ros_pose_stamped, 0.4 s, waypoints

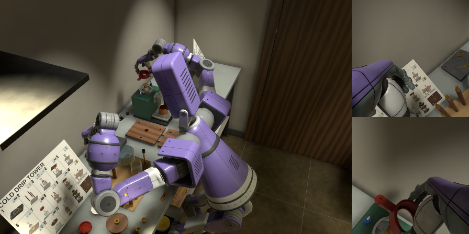R 572 -461 309, 0 0 -100, 100 -1 0, 64, tips 15 6 124, 24 84 125, 6 85 125, -11 43 56. L 418 250 385, 0 0 -100, -99 15 0, 43, tips 15 -18 124, 24 -75 126, 6 -76 125, -10 -40 66. Base. Camera -247 980 1313, 30 -71 -64, -92 -39 1
right_pose: {position: {x: 0.5719, y: -0.4611, z: 0.3087}, orientation: {x: 0.712, y: 0.702, z: 0.000, w: 0.002}}
right_gripper: {position: 0.0640}
right_thumb: {thumb_x: 0.0154, thumb_y: 0.0055, thumb_z: 0.1244}
right_index: {index_x: 0.0235, index_y: 0.0844, index_z: 0.1253}
right_middle: {middle_x: 0.0060, middle_y: 0.0845, middle_z: 0.1253}
right_ring: {ring_x: -0.0107, ring_y: 0.0429, ring_z: 0.0556}
left_pose: {position: {x: 0.4181, y: 0.2503, z: 0.3845}, orientation: {x: -0.652, y: 0.758, z: -0.002, w: 0.001}}
left_gripper: {position: 0.0427}
left_thumb: {thumb_x: 0.0146, thumb_y: -0.0177, thumb_z: 0.1240}
left_index: {index_x: 0.0236, index_y: -0.0751, index_z: 0.1256}
left_middle: {middle_x: 0.0061, middle_y: -0.0756, middle_z: 0.1251}
left_ring: {ring_x: -0.0099, ring_y: -0.0402, ring_z: 0.0662}
base: {forward: 0.0000, left: 0.0000, turn_left: 0.000}

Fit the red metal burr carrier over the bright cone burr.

right_pose: {position: {x: 0.5670, y: -0.4627, z: 0.2529}, orientation: {x: 0.708, y: 0.706, z: 0.000, w: 0.002}}
right_gripper: {position: 0.0491}
right_thumb: {thumb_x: 0.0158, thumb_y: 0.0256, thumb_z: 0.1229}
right_index: {index_x: 0.0225, index_y: 0.0755, index_z: 0.1249}
right_middle: {middle_x: 0.0060, middle_y: 0.0732, middle_z: 0.1239}
right_ring: {ring_x: -0.0108, ring_y: 0.0429, ring_z: 0.0555}
left_pose: {position: {x: 0.4183, y: 0.2504, z: 0.3844}, orientation: {x: -0.652, y: 0.758, z: -0.002, w: 0.000}}
left_gripper: {position: 0.0421}
left_thumb: {thumb_x: 0.0147, thumb_y: -0.0186, thumb_z: 0.1240}
left_index: {index_x: 0.0236, index_y: -0.0745, index_z: 0.1256}
left_ring: {ring_x: -0.0099, ring_y: -0.0402, ring_z: 0.0663}
base: {forward: 0.0003, left: 0.0000, turn_left: 0.000}
